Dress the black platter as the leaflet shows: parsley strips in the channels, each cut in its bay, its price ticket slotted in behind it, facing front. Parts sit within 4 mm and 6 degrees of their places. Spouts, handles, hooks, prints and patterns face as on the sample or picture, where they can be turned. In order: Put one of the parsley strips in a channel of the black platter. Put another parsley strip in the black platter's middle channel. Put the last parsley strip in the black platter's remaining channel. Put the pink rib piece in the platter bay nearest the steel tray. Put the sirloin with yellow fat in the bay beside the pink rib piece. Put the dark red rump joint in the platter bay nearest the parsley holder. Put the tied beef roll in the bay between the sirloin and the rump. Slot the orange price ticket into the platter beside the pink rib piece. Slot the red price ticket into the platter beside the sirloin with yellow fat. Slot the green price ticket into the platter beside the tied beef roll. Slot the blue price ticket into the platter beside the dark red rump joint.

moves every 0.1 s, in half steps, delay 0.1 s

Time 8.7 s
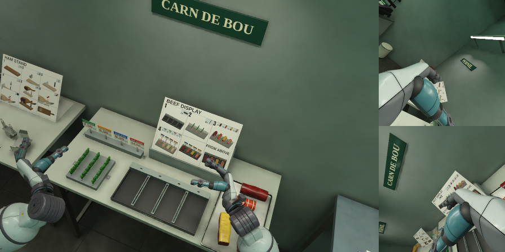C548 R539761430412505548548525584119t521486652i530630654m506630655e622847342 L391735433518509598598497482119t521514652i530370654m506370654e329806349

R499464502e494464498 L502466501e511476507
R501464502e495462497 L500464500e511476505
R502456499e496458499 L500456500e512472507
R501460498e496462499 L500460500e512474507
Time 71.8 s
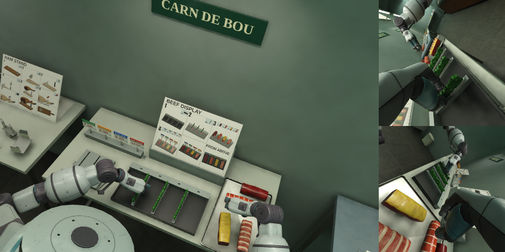C548 R589835430519587546407500538066t520516656i530607654m505597656e597818293 L474855464522587545407505536003t521455653i530432655m506430654e337819408

Rt500444479m500562478
Rt502466481m501539481
Rt502484487i500511492m501516489
Rm500506495
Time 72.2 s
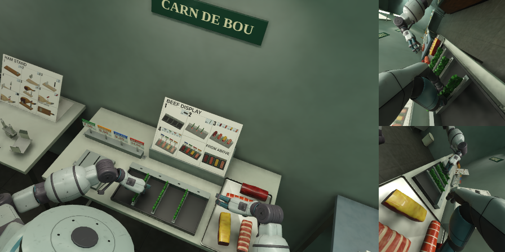C548 R589835430519587546407500538119t521459634i530655634m506658634e597818293 L474855464522587545407505536003t521455653i530432655m506430654e337819408

Rt501496496
hold
R501500498498498499500t500505503i500496503m500496504 Lt501493498i499505498m500502499
R503502497496494499500i500495505m500495505 L500502500t500501500i500501500m500501500
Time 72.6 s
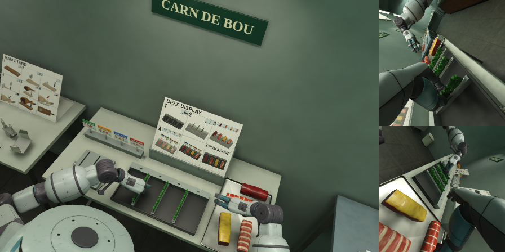C548 R589836430519587545407500537119t521456631i530659631m506659633e598818293 L474855464522587545407505536004t521455653i530432655m506430654e337819408

R506502493495486497500t500505504m500495505 Li500499500m500499500
R509504490491476495500t500503504i500496504m500496503 L500500500
R509504488487470494500t500502501i500499500m500499500 L500498500t501500500i500499500m500498500
R512508487483468493500t500500499i500499501m500499501 L500496500t500501500i500499500
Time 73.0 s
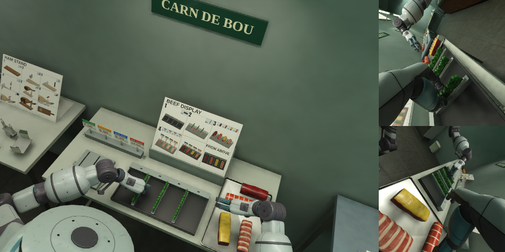C548 R591836428515589543403505523119t521462636i530653636m506654638e600815297 L474855464522587545407505536007t521456654i530430655m506428654e337819408

R512508487483466493500t500501499 L499490502t500505500i500495500m500495500
R512506487483466493500t500504503i500497502m500498501 L500480500t500508499i500490499m500492500
R512504487483466493500t500507505i500495503m500497501 L498466499t500506499i500492499m500494500
R512506487484466491500t500499499i500500501m501500500 L496450501t500503500
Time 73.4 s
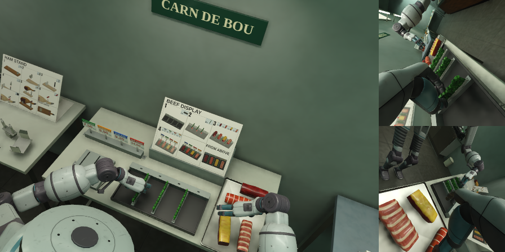C548 R593838424509593535401511497119t522466638i530651638m506652638e602810305 L474851464522587545407505536021t521463653i530422654m506421654e336817409

R510506486484466491500t500496499m500501500 L484444504
R510508486483466493500i500502499 L467448508
R510506486483466493500t500499501e518462534 L441462513
R510506486484466491500e528442528 L416476519499500502500
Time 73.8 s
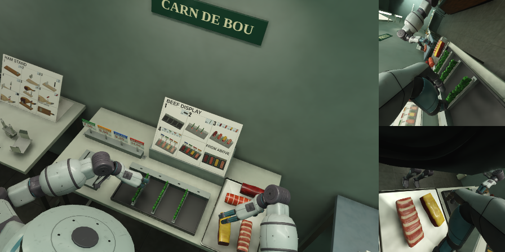C548 R595840421505596527405514470119t522462637i530652638m506653639e604805313 L467840466522587545407504536023t521464653i530421654m506421655e330810410

R512504487484466491500e528434526 L401484521
R510506486484466491500e523438529 L394488523501502502500
R510508486484466491500e519442530 L390492524
R510508486483466493500e515446531 L389494526
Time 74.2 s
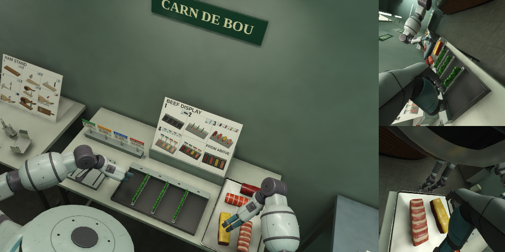C548 R597842417506598517417514446119t522463637i530652638m506653639e609792318 L445838471521587545407503537023t521464653i530421654m506421655e314792404

R510504486483468493500e513446530 L391492527
R510508486483468493500e511450530 L392494523501502502500
R509508488486470492500e507454529 L401492521e458378478
R509504490489474493500e504460524 L418492519e473376491
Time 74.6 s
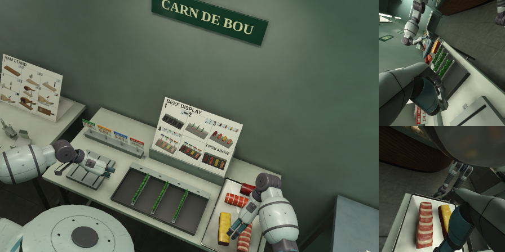C548 R599843414507599508433510427119t522463637i530652638m506653639e612782324 L423836476521586546407502538023t521464653i530421654m506421655e302766398

R506504491491478495500e503466521 L434496515499500502500e490362506
R506506491489478495500e503468521 L436496514e503360513
R507508489487472494500e503462528 L436496516e506382508
R507508488485468494500e502456530 L437492518501500502500
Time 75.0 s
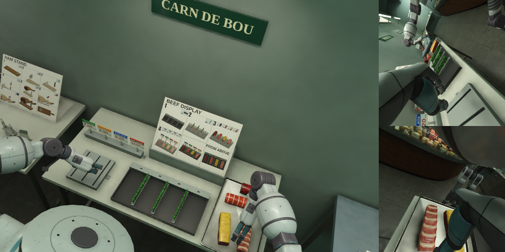C548 R601844412510600502448507415119t522463637i530652638m506653639e613774329 L410834480520586546407501538023t521464653i530421654m506421655e301739399

R506512487486468492500e498460531 L454498508
R505514489488472493500e497468528 L472498505
R506524491489478495500e495474526 L487498501
R505534491491484495500e496482524
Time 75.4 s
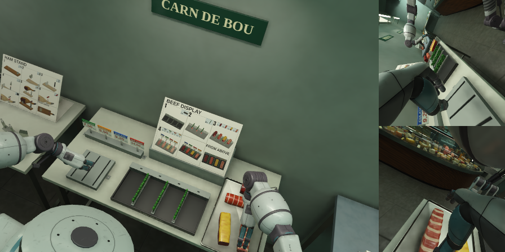C548 R602848409514599495467500406119t522463637i530652638m506653639e612767334 L402834481520587546408501538023t521464653i530421654m506421655e301733398

R505528495495490497500e495486517
R502518499498494499500e497490512
hold
R499502498
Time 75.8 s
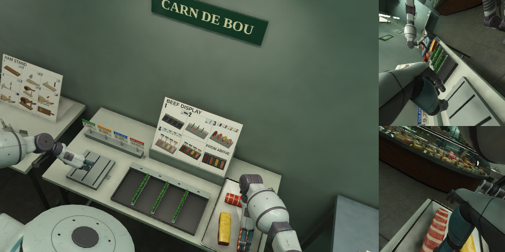C548 R603852408515599493472498404119t522463637i530652638m506653639e612765337 L403834481519587546408500538023t521464653i530421654m506421655e301733398

hold
hold
R500506500
R500510500e498492508
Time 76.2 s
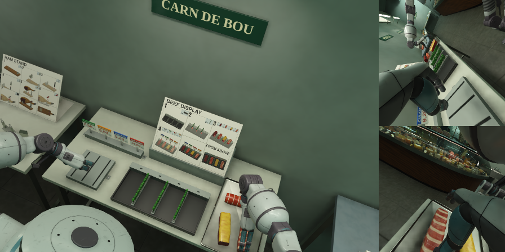C548 R603852408516599493472498404119t522463637i530652638m506653639e612765337 L403834481519587546408500538023t521464653i530421654m506421655e301733398

R500518500e497488512
R500524500e497492512
R500532500e497506512
R500534500
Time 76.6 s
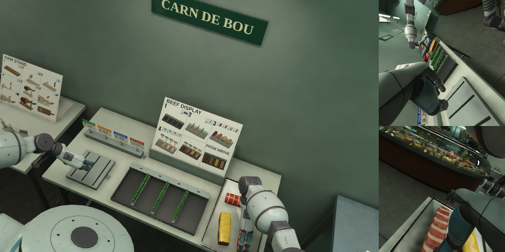C548 R603857408516599493472498404119t522463637i530652638m506653639e611764339 L403834481519587546408500538023t521464653i530421654m506421655e301733398

R500532500
R500528500
R500520500
R500514500
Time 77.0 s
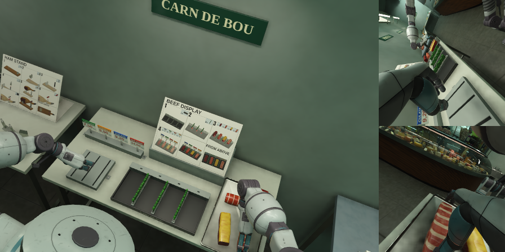C548 R603863408515599493472498404119t522463637i530652638m506653639e610767340 L403834481519587546408500538023t521464653i530421654m506421655e301733398

hold
hold
hold
Rt500504503i500497503m500497503
Rt500505504i500495504m500495504
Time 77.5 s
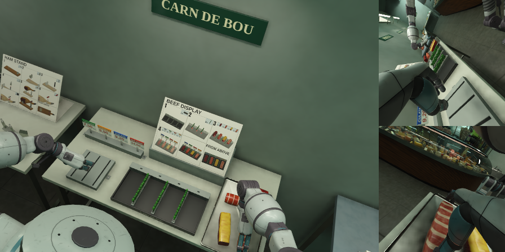C548 R603864408515599493472498404119t521463638i530652638m506652639e610767340 L403834481519587546408500538023t521464653i530421654m506421655e301733398

Ri500495504m500495504
Rt500502501i500494504m500495504
Rt500496497i500495504m500495504
Rt500496497i500496504m500495504
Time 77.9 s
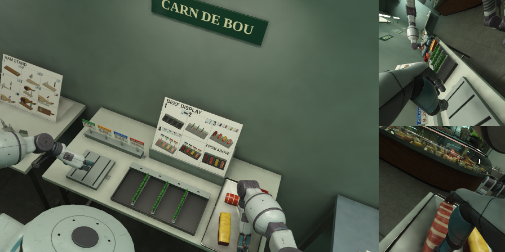C548 R603864408515599493472498404119t522466640i530645644m506646645e610767340 L403834481519587546408500538023t521464653i530421654m506421655e301733398

Ri500501499m500495504
Rm500495503
Ri500498501m500499500
Rt500505503i500493504m500498500
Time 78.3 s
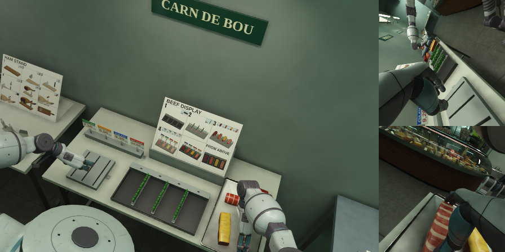C548 R603864408515599493472498404119t522463638i530645644m506641648e610767340 L403834481519587546408500538023t521464653i530421654m506421655e301733398

Rt500509505i500489505m500497500
Rt500512507i500489504m500495501
R500498500
R500496500t499511505i500489505m500493502
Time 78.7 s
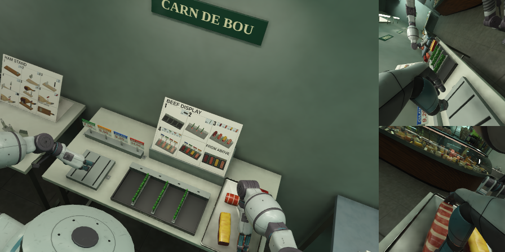C548 R603864408516599493472498404119t522469642i530640647m506640648e610767340 L403834481519587546408500538023t521464653i530421654m506421655e301733398

R500484500i500489505m500492503
R500468500i499488505
R498452499m500492502e505472495
R498436499e507452498
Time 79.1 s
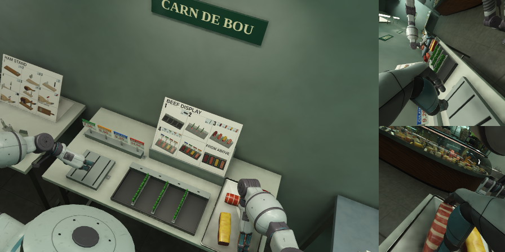C548 R603858408515599493472498404119t522473644i530638648m506638650e611764339 L403834481519587546408500538023t521464653i530421654m506421655e301733398

R498430501499502498500e506444500
R493436502498506499500e505466497
R491448504500512500500e503490495
R488458507500520500500e503496495
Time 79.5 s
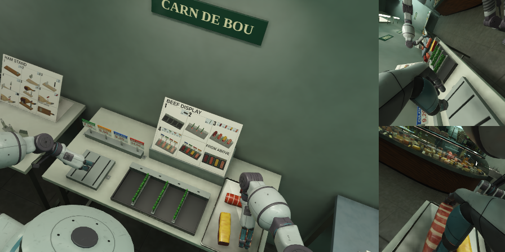C548 R602845408516598492467498405119t522474645i530637649m506637650e612757338 L403834481519587546408500538023t521464653i530421654m506421655e301733398

R483472508499526502500t498504501e499498502
R478486511499532502500e498504506
R475490514500536500500e497504505
R472498511500538500500e499508504
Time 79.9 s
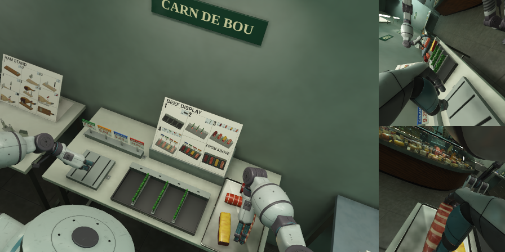C548 R598842410514598489447498415119t522474645i530637649m505637650e612757338 L403834481519587546408500538023t521464653i530421654m506421655e301733398

R472498513500538500500e500508500
R474500512500540500500t498503501i500489504m501493502e501508496
R474498512500540500500e502508494
R474496512501540502500e503506490
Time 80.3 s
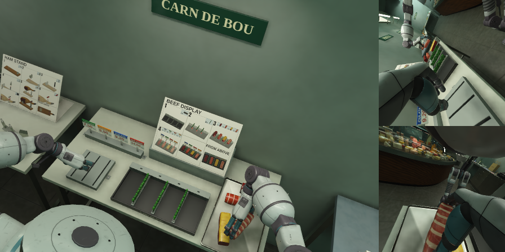C548 R592841413511598485425498434119t521474645i530637649m506637650e612759338 L403834481519587546408500538023t521464653i530421654m506421655e301733398

R472498511501540502500e504506486
R472498511502540501500e506504485
R472500511502538501500e507506483
R472500511502538501500e507506481
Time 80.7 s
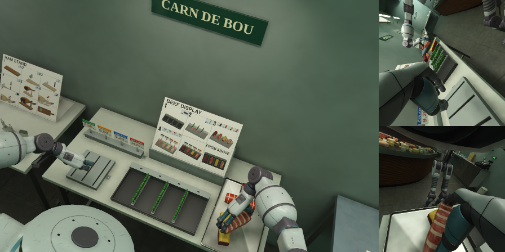C548 R586841416506598483409498458119t521474645i530637649m506637650e613760335 L403834481519587546408500538023t521464653i530421654m506421655e301733398

R474498514502540501500e508504479
R474498512501540502500e508502477
R472498511501540502500
R472496511502540501500
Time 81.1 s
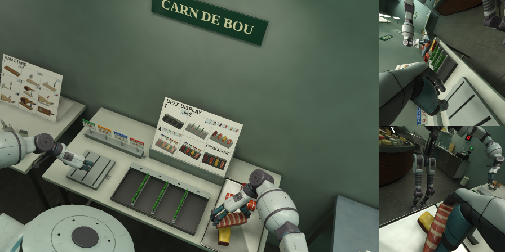C548 R580841418501598482401498486119t521474645i530637649m506637650e614761331 L403834481519587546408500538023t521464653i530421654m506421655e301733398

R472498511502540501500
R472500511502540501500
R472500511502538501500e510496472
R474498512502538501500e510494470
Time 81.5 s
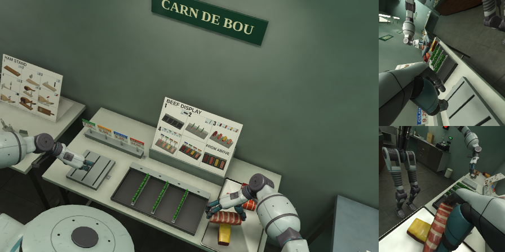C548 R574842421496598482401499515119t521474645i530637649m506637650e616761325 L403834481519587546408500538023t521464653i530421654m506421655e301733398

R472496511502540501500t500503501m500493502e509496467
R473498509502540501500e507496467
R473498509502540501500e506494469
R473500509502540501500e508496471
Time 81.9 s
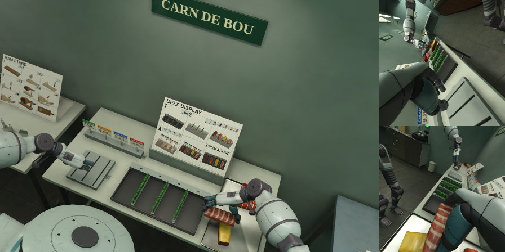C548 R568841424491598484410499543119t522473645i530637649m506636651e617760319 L403834481519587546408500538023t521464653i530421654m506421655e301733398

R473500509502540501500e508494471
R472498511502540501500e507492473
R472496511502538501500e504488476
R473498509502538501500e504488478
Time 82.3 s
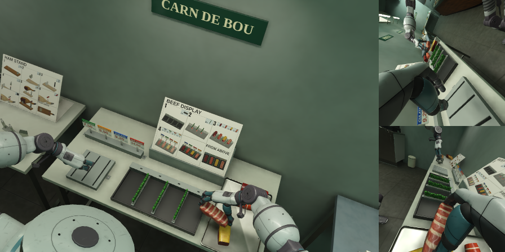C548 R562842426487598487426499567119t523473645i530637649m506636651e619758314 L403834481519587546408500538023t521464653i530421654m506421655e301733398

R470496511502540501500e505484483
R471500509502540501500
R471498509502538499500
R472494511502538499500
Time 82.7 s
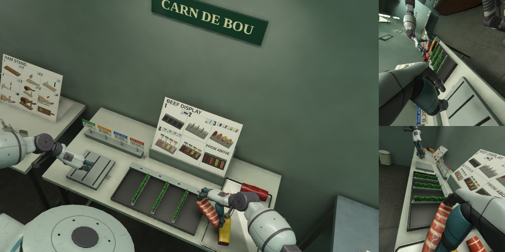C548 R556841429484598491448499585119t523473645i530637649m506636651e619755312 L403834481519587546408500538023t521464653i530421654m506421655e301733398

R473498509500540500500t497503501
R471500509500540500500
R470498511501540498500
R470498511502538499500
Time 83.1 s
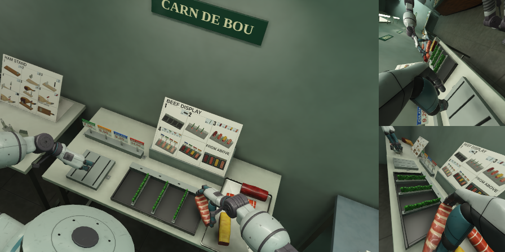C548 R550841431483598496475500597119t522473645i530636650m506636651e619753313 L403834481519587546408500538023t521464653i530421654m506421655e301733398

R470498511502540501500
R471498509500540500500 L500500500
R470498511500540500500e493522525
R470498511501540498500e492522531
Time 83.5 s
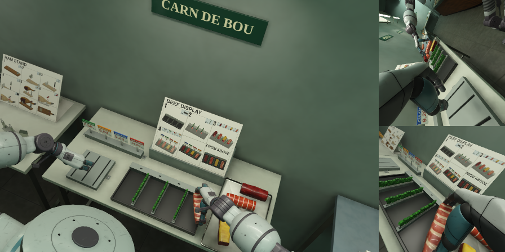C548 R544841434482598501503499600119t521473645i530636650m506636651e618758316 L403834481519587546408500538023t521464653i530421654m506421655e301733398

R472502511501538498500e489526534
R473508509500536500500e488528536
R477514508500530500500
R482522506500524500500
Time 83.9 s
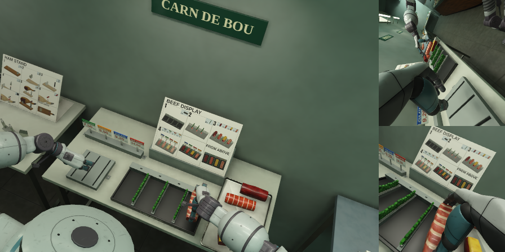C548 R539843436483598506529499596119t521473645i530636650m506636651e616763323 L403834481519587546408500538023t521464653i530421654m506421655e301733398

R488532505501518498500
R491544502501510498500
R494550500500506500500
R498546499e492522508
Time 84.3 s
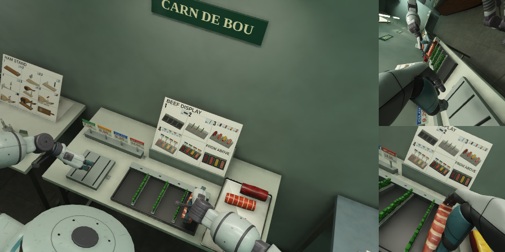C548 R537851437484598508538499592119t521473645i530636650m506636651e614770327 L403834481519587546408500538023t521464653i530421654m506421655e301733398

R498538499e494514507
R500526500
R501514498
hold
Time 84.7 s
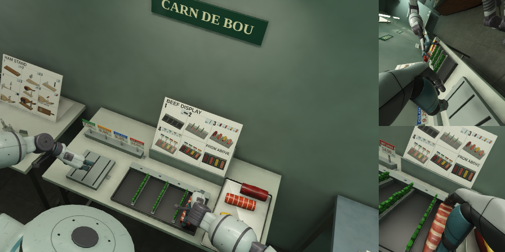C548 R537858437484598508538499592119t521473645i530636650m506636651e613773328 L403834481519587546408500538023t521464653i530421654m506421655e301733398

hold
R500498500
hold
Rt499504501i499489503
R502500501
R503504503
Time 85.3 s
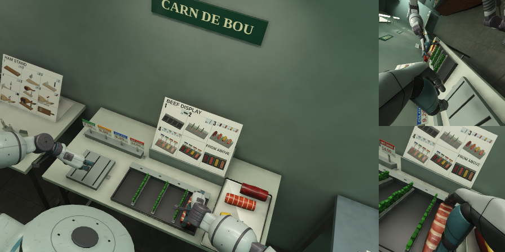C548 R537858437484598508538499592119t522473645i530636649m506636651e613773328 L403834481519587546408500538023t521464653i530421654m506421655e301733398

R505508503
R505510503
R503510503
R501510502
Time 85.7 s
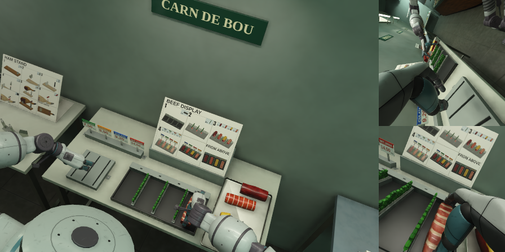C548 R538860438484598508538499592119t522473645i530636649m506636651e613774328 L403834481519587546408500538023t521464653i530421654m506421655e301733398

R501508502
R500504500
hold
R500502500
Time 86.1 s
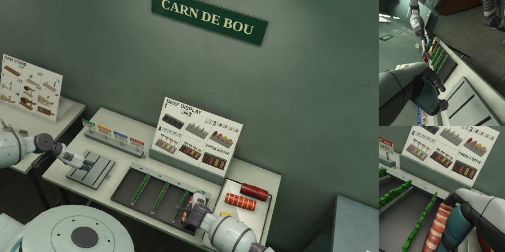C548 R538861438484598508538498592119t522473645i530636649m506636651e613775328 L403834481519587546408500538023t521464653i530421654m506421655e301733398

hold
R500502500
Rt503501501i500494502m500497500
R500502500500500500500t500499500i500499500m500499500
R500498500502500499500i500501500m500501500
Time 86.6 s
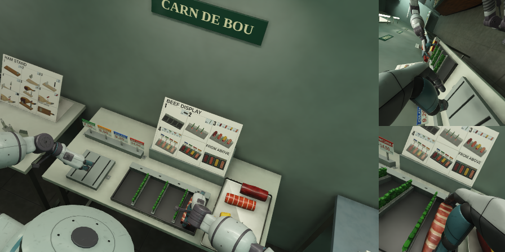C548 R538861438485598509538497592119t524472645i530637649m506636651e613775327 L403834481519587546408500538023t521464653i530421654m506421655e301733398

R500494500505500497500t498500499i500501499
R500492500507500496500m500500499
R500492500509500496500t499499499i500500499m500500499
R500492500509500496500t501495497i500504497m500504496
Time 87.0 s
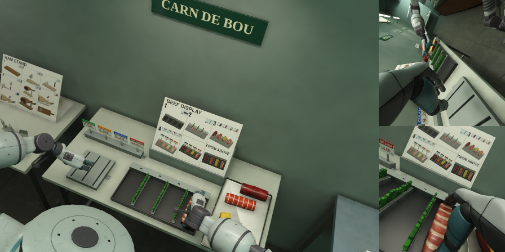C548 R538860438487598514538492592119t522470643i530639648m506639650e613776326 L403834481519587546408500538023t521464653i530421654m506421655e301733398

R500494500507500498500t499494496i500508494m500507493
R500490500504500499500t498496496m500509493
R500484500502500499500t498501499m500505496e504490499
R500468500t500503501m500502499e506480500
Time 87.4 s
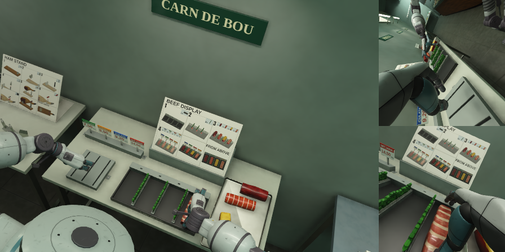C548 R538858438489598518538488592119t521465639i530646642m506648642e613776325 L403834481519587546408500538023t521464653i530421654m506421655e301733398

R501450498t500504502i500501500m500500501e507472496
R512442495499498502500t500502501e513464483
R526448486498494501500e518460465
R548466474498492501500e522460442
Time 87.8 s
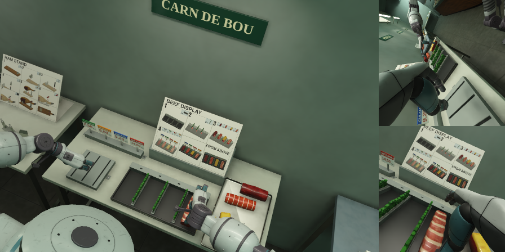C548 R541848437488598517536489592119t521469641i530647642m506648643e616770321 L403835481519587546408500538023t521464653i530421654m506421655e301733398

R571478465497488503500e522458417
R591494454495484505500e520460402
R598498450495482505500e517460397
R598504450495484505500e511462404
